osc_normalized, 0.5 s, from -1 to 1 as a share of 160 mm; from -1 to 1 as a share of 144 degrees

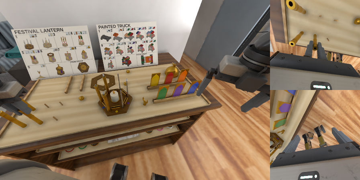R 359 -203 194, 0 0 -100, -31 -95 0, 110. L 227 468 110, 0 0 -100, 42 -91 0, 16. Base. Head 12 46. Camera 119 17 429, 68 14 -72, 21 -98 0

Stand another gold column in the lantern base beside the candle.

[0.000, 0.000, 0.000, 0.000, 0.000, 0.000, -1.00, 0.052, -0.130, 0.447, 0.000, 0.000, 0.000, 0.82, 0.000, 0.000, 0.000, 0.000, 0.000]
